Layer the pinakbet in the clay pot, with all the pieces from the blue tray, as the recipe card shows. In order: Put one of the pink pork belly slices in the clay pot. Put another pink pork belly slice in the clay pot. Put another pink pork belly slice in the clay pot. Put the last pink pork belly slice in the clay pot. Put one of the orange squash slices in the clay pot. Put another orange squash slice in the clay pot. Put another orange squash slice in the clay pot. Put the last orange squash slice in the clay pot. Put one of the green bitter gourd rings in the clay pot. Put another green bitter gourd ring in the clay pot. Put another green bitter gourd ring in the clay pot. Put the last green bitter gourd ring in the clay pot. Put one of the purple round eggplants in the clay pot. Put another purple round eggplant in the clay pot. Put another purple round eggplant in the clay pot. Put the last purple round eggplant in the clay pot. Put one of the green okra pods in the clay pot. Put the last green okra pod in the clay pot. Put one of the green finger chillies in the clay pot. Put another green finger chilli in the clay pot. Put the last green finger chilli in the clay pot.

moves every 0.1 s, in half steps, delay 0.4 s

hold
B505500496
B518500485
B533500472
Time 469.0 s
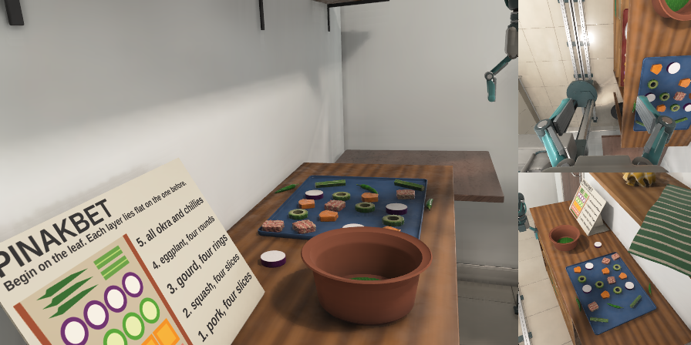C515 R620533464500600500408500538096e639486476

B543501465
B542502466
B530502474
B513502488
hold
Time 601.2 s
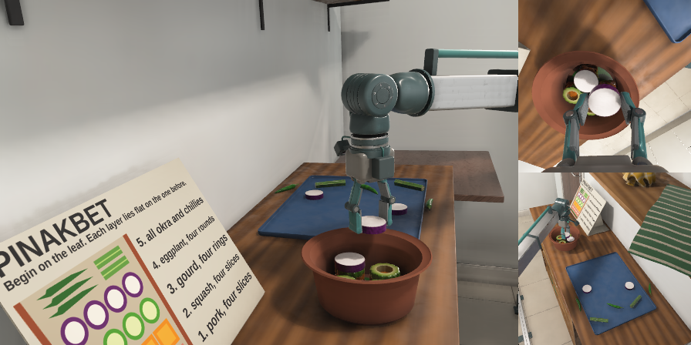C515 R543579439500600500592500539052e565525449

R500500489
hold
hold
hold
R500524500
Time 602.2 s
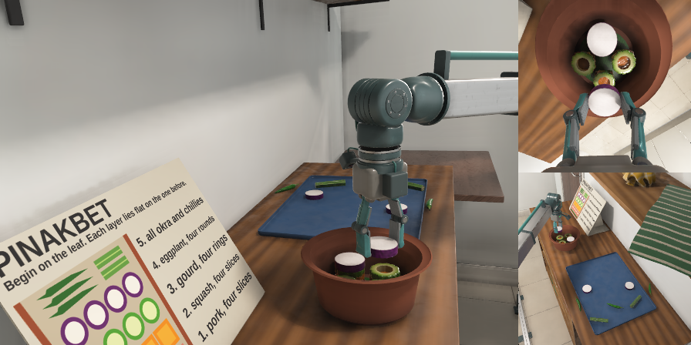C515 R541581420500600500592500539052e563525432

R500534500
R500516500
hold
hold
hold
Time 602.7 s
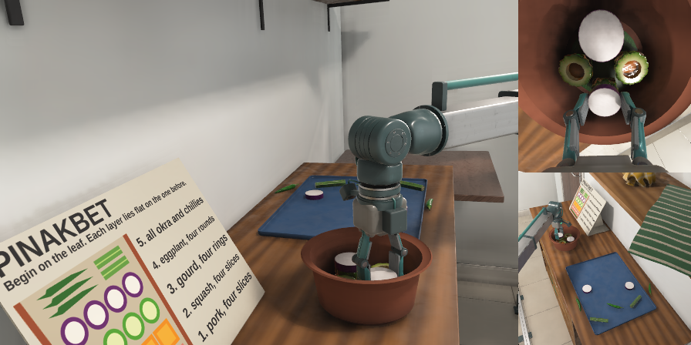C515 R541595420500600500592500539052e563538432

R500500500500500500507
hold
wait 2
R500496500
R500474500
R502448505
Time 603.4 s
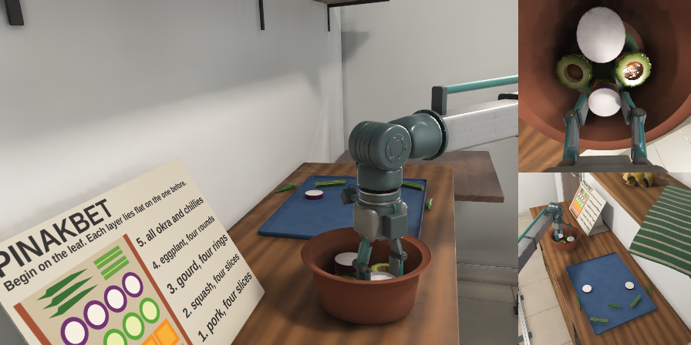C515 R541596420500600500592500539052e563540432

R511420526500498500500
R519406554500494500500
R530424587500480500500
R541450613500468500500
R547478631500458500500
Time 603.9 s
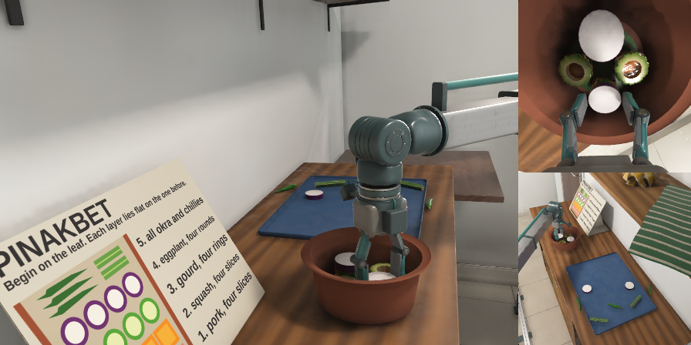C515 R541593420500600500592500539059e563537432

R548490638500456500500
R549496640500454500500
R550500639500454500500
R549506640501452498500
R547510640501452498500
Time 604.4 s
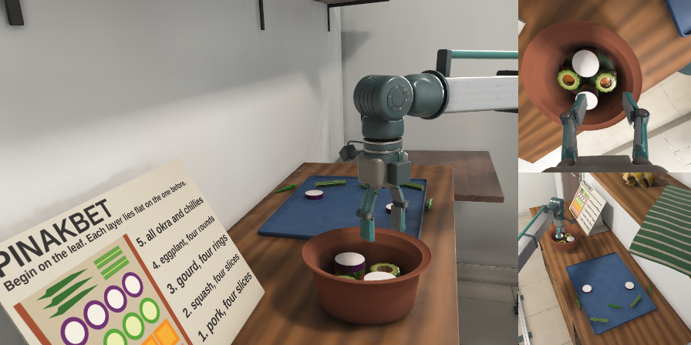C515 R547579437500600500585500552059e570525448

R548518638503454499500
R548524638502454501500
R549530636502454501500
R549534636500454500500
R547536635500454500500
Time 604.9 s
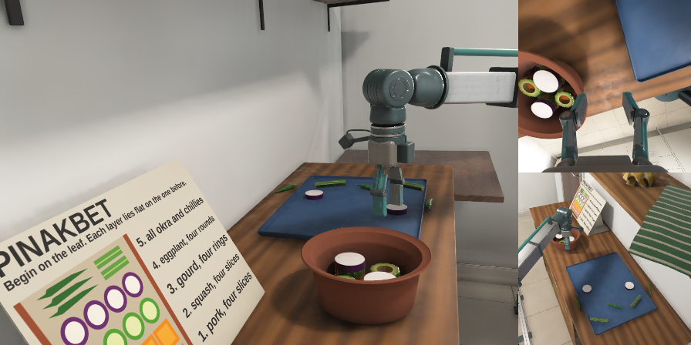C515 R557579466500600499564500577059e581525474

R547536635500452500500
R547536635502452501500
R547536635502452501500
R547536635503454499500
R547534631501454498500
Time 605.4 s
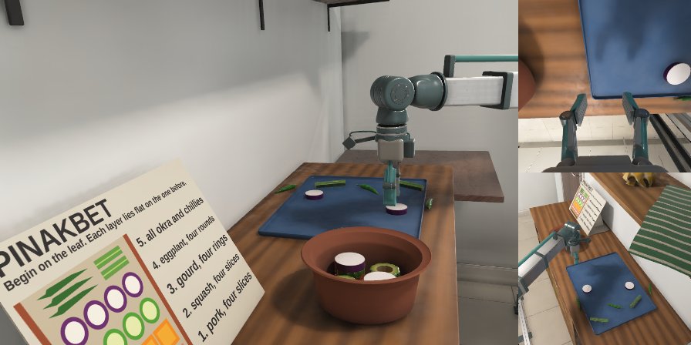C515 R567585494500600499536501593059e592531499

R541530613500458500500
R531524589500464500500
R520516554502476501500
R510508528
hold
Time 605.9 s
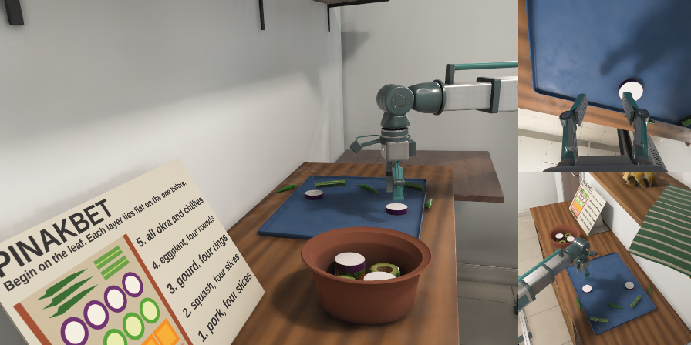C515 R577593521500600500503500600059e602537522

hold
hold
hold
R500504500500500500511
R500510500
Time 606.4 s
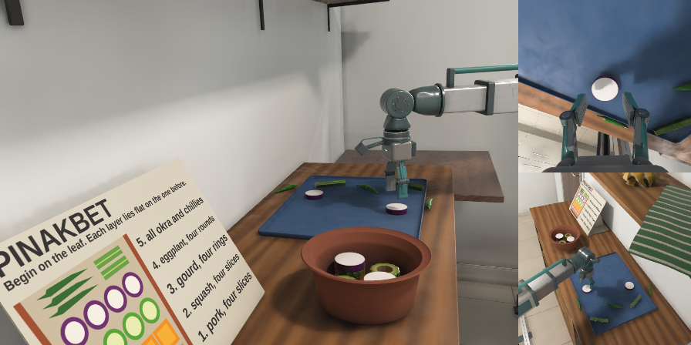C515 R581596533500600500486500599059e606540532

R500518500
R500526500
R500540500
R500550500
R500548500
R500538500
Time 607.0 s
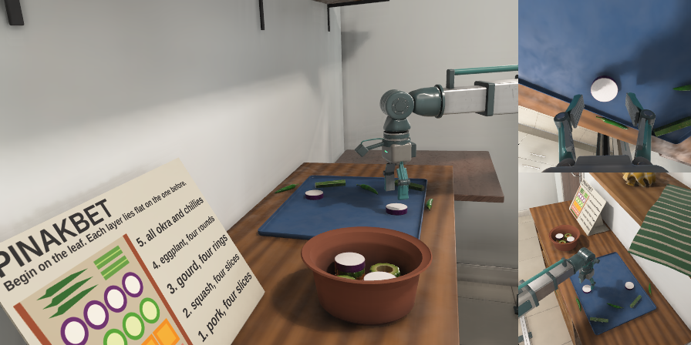C515 R581597533500600500486500599070e606541532

R500522500
R500510500
hold
hold
hold
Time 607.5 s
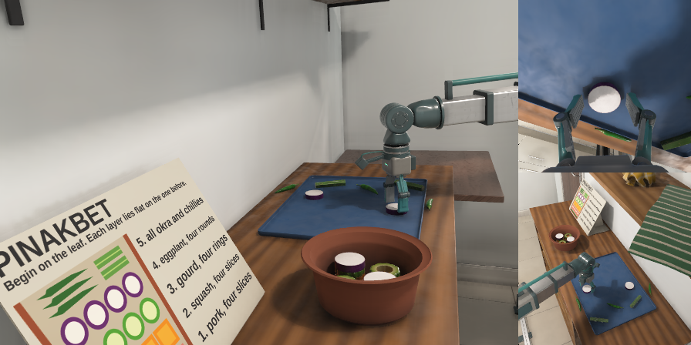C515 R581606533500600500486500599070e606548532

R500500500500500500480
hold
hold
hold
hold
hold
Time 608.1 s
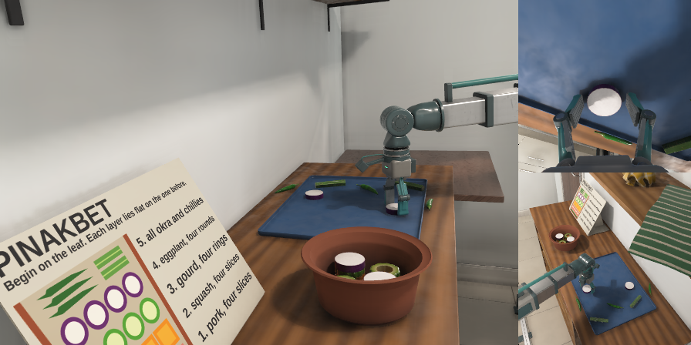C515 R581607533500600500486500599069e606549532

R500488500
R501462498
R493434486500498500500
R481408464500496500500
R467408434500492500500
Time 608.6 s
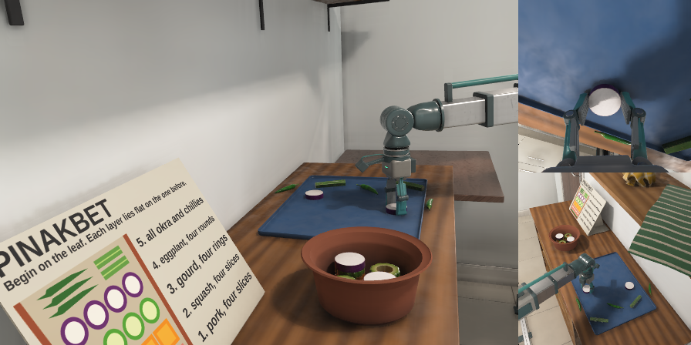C515 R581607533500600500486500599052e606549532

R453424406500492500500
R443446384500492500500
R436462375498492499500
R436468370498492499500
R436472370498490499500
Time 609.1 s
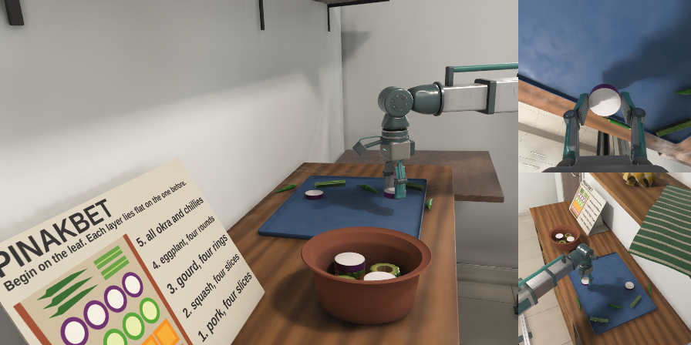C515 R578593527499600500484500599051e604538528

R436474370500490500500
R434474370500492500500
R434474370500492500500
R434474370500492500500
R436478369500490500500
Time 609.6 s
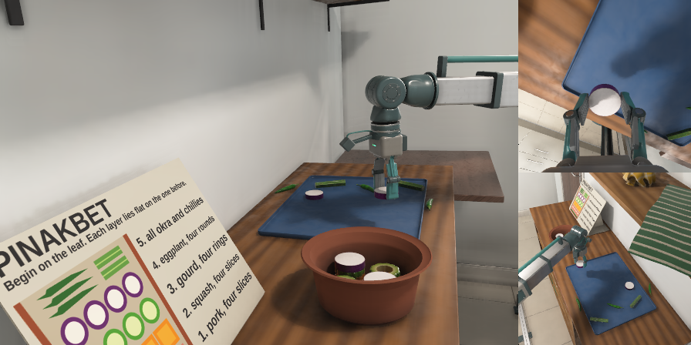C515 R565585501500600500478500598051e591531507

R436484369498490499500
R435490368498492499500
R435494368497492501500
R433498367499492502500
R435500368499492502500
